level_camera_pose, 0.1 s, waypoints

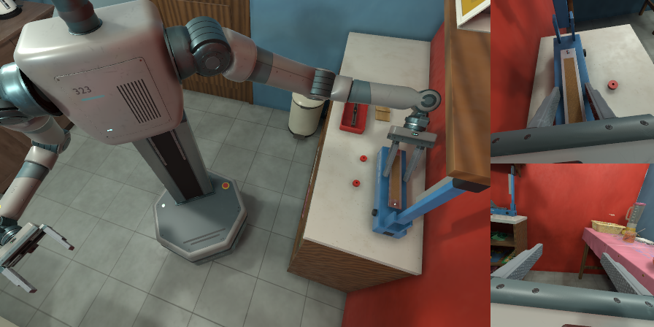R -648 763 128, 87 7 -49, -49 0 -87, 128. L 491 764 418, -22 73 -65, -95 0 32, 55. Base. Camera 841, -5 84 54, 100 6 0
R338691282587507451451500413128 L623691355478573435405500532055 B500500500

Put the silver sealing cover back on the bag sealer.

L623691355478573436405500533056 B500499500
